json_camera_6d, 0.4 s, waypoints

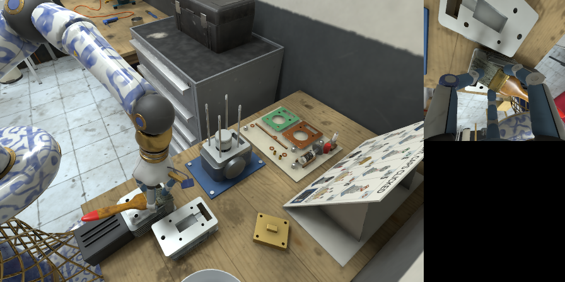R -148 139 585, -17 75 64, -84 23 -49, 46, tips 0 -29 147, 30 10 149, -30 11 148. Base. Camera 622, -4 -68 -73
{"arm": {"position": [-0.148, 0.139, 0.585], "rotation": [0.515, 0.624, -0.587, -0.840, 0.232, -0.491], "gripper": 0.046, "thumb": [0.000, -0.029, 0.147], "index": [0.030, 0.010, 0.149], "middle": [-0.030, 0.011, 0.148]}, "base": [0.000, 0.000, 0.000]}

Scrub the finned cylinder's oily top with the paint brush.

{"arm": {"position": [-0.205, 0.168, 0.562], "rotation": [0.519, 0.625, -0.583, -0.835, 0.227, -0.500], "gripper": 0.029, "thumb": [0.000, -0.020, 0.146], "index": [0.003, 0.006, 0.139], "middle": [-0.003, 0.006, 0.139]}, "base": [0.000, 0.000, 0.000]}
